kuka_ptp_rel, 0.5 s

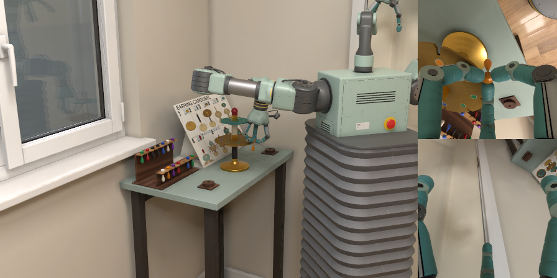R joints 3 146 74 101 -79 132 154, 206 -160 616, 42 0 -91, 65 70 30, 142, tips 0 -82 147, 71 41 147, -71 41 147. L joints 104 60 -111 141 -133 102 -89, 353 285 129, 13 12 -98, -73 -65 -18, 10, tips 0 14 131, 11 -7 131, -11 -6 131. Torso joints 392. Base. Camera -1546 959 729, 93 -23 -28, -25 -97 -2

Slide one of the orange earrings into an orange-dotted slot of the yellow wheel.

L: PTP_REL {A1 -0.01, A2 1.06, A3 -0.59, A4 -4.07, A5 0.45, A6 -1.48, A7 -4.29}
L: GRIP(0.0)
